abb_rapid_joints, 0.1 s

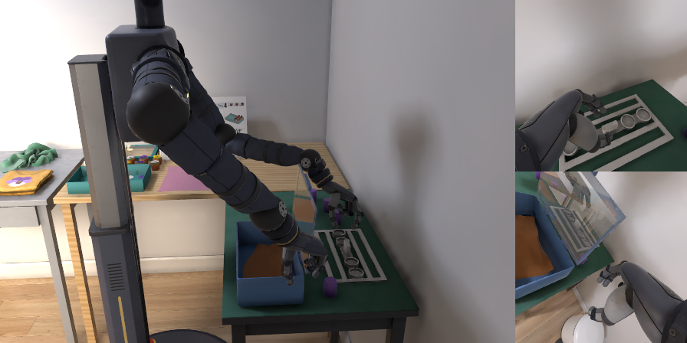R joints 24 94 -75 114 33 -8 41, 347 -414 157, -1 0 -100, 92 38 -1, 48, tips 15 15 124, 24 78 125, 6 79 125, -10 40 66, -21 39 60. L joints 29 -1 -42 64 25 -43 35, 568 -101 93, -12 -48 -87, -98 17 4, 38, tips 15 -21 124, 24 -74 125, 6 -73 125, -10 -40 66, -21 -39 60. Torso joints 858. Base. Camera 102 -1249 765, 16 91 -38, 98 -18 -1
T_ROB_R: MoveAbsJ [24.3,94.5,-75.3,114.4,32.9,-7.9,41.4], vmax, fine, tool0;
T_ROB_R: g_MoveTo 48.4;
T_ROB_R: Set_thumb [14.9,14.8,124.5];
T_ROB_R: Set_index [23.6,77.9,124.8];
T_ROB_R: Set_middle [6.0,78.6,125.1];
T_ROB_R: Set_ring [-10.0,40.1,66.3];
T_ROB_R: Set_little [-21.0,39.3,59.6];
T_ROB_L: MoveAbsJ [28.5,-1.1,-41.6,63.9,25.1,-43.1,34.8], vmax, fine, tool0;
T_ROB_L: g_MoveTo 38.0;
T_ROB_L: Set_thumb [15.1,-20.6,124.0];
T_ROB_L: Set_index [23.7,-73.7,125.3];
T_ROB_L: Set_middle [6.2,-73.4,125.0];
T_ROB_L: Set_ring [-9.8,-40.1,66.1];
T_ROB_L: Set_little [-21.4,-39.3,59.8];
Set_torso [857.9];
Set_base [0.0,0.0,0.0];

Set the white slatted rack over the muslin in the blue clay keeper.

T_ROB_R: MoveAbsJ [21.3,93.3,-72.0,112.4,38.9,-7.3,34.9], vmax, fine, tool0;
T_ROB_R: g_MoveTo 47.9;
T_ROB_R: Set_thumb [14.5,14.7,124.2];
T_ROB_R: Set_ring [-10.0,40.0,66.2];
T_ROB_R: Set_little [-21.5,39.5,59.1];
T_ROB_L: MoveAbsJ [30.2,-2.7,-46.4,56.5,22.1,-34.5,40.9], vmax, fine, tool0;
T_ROB_L: Set_thumb [15.2,-20.5,124.0];
T_ROB_L: Set_index [23.6,-73.1,125.3];
T_ROB_L: Set_middle [6.0,-73.6,125.0];
T_ROB_L: Set_ring [-9.8,-40.5,65.8];
T_ROB_L: Set_little [-21.2,-39.4,59.8];
